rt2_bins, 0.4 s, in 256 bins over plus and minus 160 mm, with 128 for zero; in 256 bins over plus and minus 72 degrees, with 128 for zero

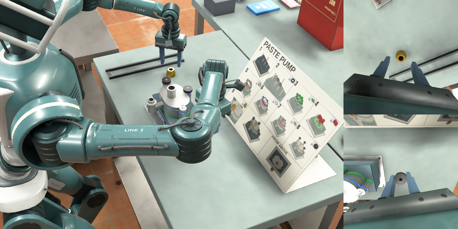R 510 -132 122, 0 -1 -100, 22 -98 1, 30. L 559 300 64, 0 -1 -100, -76 65 -1, 57. Base. Camera 26 -965 1044, 29 68 -68, 92 -39 0

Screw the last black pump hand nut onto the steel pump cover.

0 102 197 157 128 128 168 253 128 128 128 128 128 128 124 128 128 128
